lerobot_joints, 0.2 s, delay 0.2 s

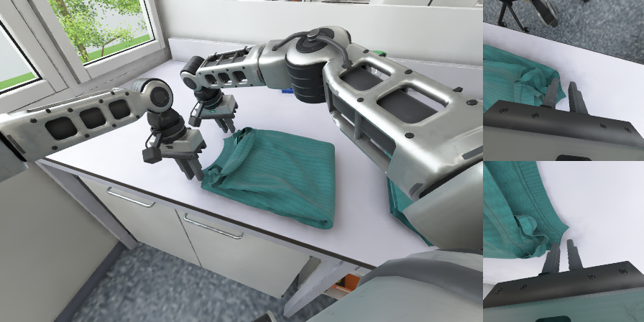R joints 96 11 -119 49 92 -83 78, 606 -206 29, 8 -38 -92, 67 71 -23, 15. L joints 86 6 -92 70 101 -82 19, 455 -54 29, -18 -18 -97, 66 70 -25, 21. Torso joints 417. Base. Head -24 45. Camera 114 -33 393, 65 -29 -70, -41 -91 0
{"right_j1.pos": 96.1, "right_j2.pos": 11.1, "right_j3.pos": -118.6, "right_j4.pos": 48.7, "right_j5.pos": 91.8, "right_j6.pos": -83.0, "right_j7.pos": 78.3, "right_grip.pos": 14, "left_j1.pos": 85.9, "left_j2.pos": 5.8, "left_j3.pos": -91.8, "left_j4.pos": 69.6, "left_j5.pos": 100.9, "left_j6.pos": -81.8, "left_j7.pos": 19.1, "left_grip.pos": 19, "t1.pos": 417.2, "forward.pos": 0.0, "left.pos": 0.0, "turn_left.pos": 0.0, "pan.pos": -24.0, "tilt.pos": 44.7}

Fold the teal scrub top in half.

{"right_j1.pos": 98.3, "right_j2.pos": 16.0, "right_j3.pos": -116.6, "right_j4.pos": 55.3, "right_j5.pos": 91.9, "right_j6.pos": -79.9, "right_j7.pos": 78.9, "right_grip.pos": 28, "left_j1.pos": 88.8, "left_j2.pos": 4.9, "left_j3.pos": -93.1, "left_j4.pos": 72.1, "left_j5.pos": 98.3, "left_j6.pos": -82.7, "left_j7.pos": 24.8, "left_grip.pos": 28, "t1.pos": 417.2, "forward.pos": 0.0, "left.pos": 0.0, "turn_left.pos": 0.0, "pan.pos": -24.0, "tilt.pos": 44.7}
